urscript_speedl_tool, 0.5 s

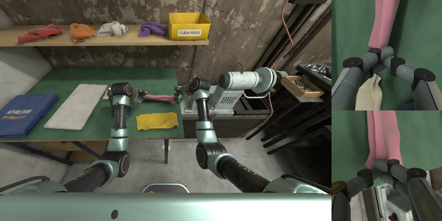R 71 531 540, -43 77 47, 12 -47 88, 0, tips 0 -16 142, 12 -10 141, -12 -3 143. L -156 531 530, 21 79 58, 7 58 -81, 0, tips 0 2 144, 12 2 146, -12 -8 144. Base. Head 0 52. Camera 1385, 0 79 62, 100 0 0

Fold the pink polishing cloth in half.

speedl(in_tool([0.000, -0.004, -0.001, 0.00, 0.00, 0.00]), a=5) # right
rq_move(255) # right
set_thumb([0.000, 0.000, 0.000]) # right
set_index([0.000, 0.000, 0.000]) # right
set_middle([0.000, 0.000, 0.000]) # right
speedl(in_tool([0.000, 0.004, 0.000, 0.00, 0.00, 0.00]), a=5) # left
rq_move(255) # left
set_thumb([0.000, 0.000, 0.000]) # left
set_index([0.000, 0.000, 0.000]) # left
set_middle([0.000, 0.000, 0.000]) # left
set_base([0.000, 0.000, 0.000])
set_head([0.00, 0.00])
